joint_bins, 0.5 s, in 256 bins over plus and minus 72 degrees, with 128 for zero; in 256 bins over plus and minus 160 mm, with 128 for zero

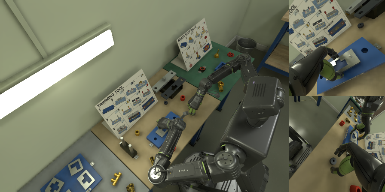R joints 81 66 -100 129 91 -45 -25, 322 -145 41, -1 -1 -100, 13 99 -1, 46, tips 15 16 124, 24 77 126, 6 78 125, -10 40 66, -21 39 60. L joints 65 39 -80 126 34 -85 76, 431 85 45, 1 -2 -100, -99 13 -1, 53, tips 15 -12 124, 23 -80 126, 6 -81 125, -10 -43 56, -22 -42 51. Torso joints 446. Base. Camera 167 585 1143, 39 -47 -79, -81 -58 -6

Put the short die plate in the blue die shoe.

128 128 128 128 128 128 128 122 128 128 128 128 128 128 128 128 128 128 128 128 128 128 128 129 128 129 128 129 127 128 201 128 142 129 128 117 128 128 118 129 128 129 132 128 129 131 128 128 128 128
